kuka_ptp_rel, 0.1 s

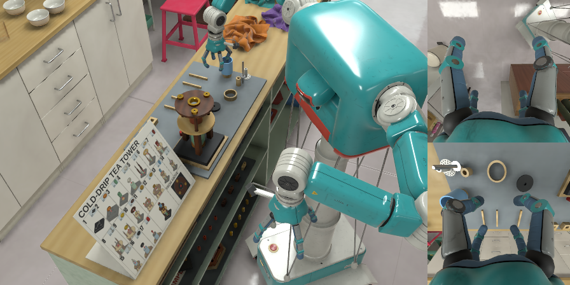R joints 25 110 -68 119 90 -44 19, 242 -544 985, 0 0 -100, 100 1 0, 68, tips 0 -41 123, 41 0 123, 0 41 123, -41 0 123. L joints 58 82 -38 108 98 -105 131, 405 398 1213, 0 0 -100, 0 -100 0, 126, tips 0 73 123, 73 0 123, 0 -73 123, -73 0 123. Torso joints 597. Base. Camera 710 884 2118, -20 -65 -73, -94 34 -5

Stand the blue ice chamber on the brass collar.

R: PTP_REL {A1 -1.80, A2 0.05, A3 -1.83, A4 -2.78, A5 2.51, A6 3.18, A7 -4.89}
R: GRIP(68.5)
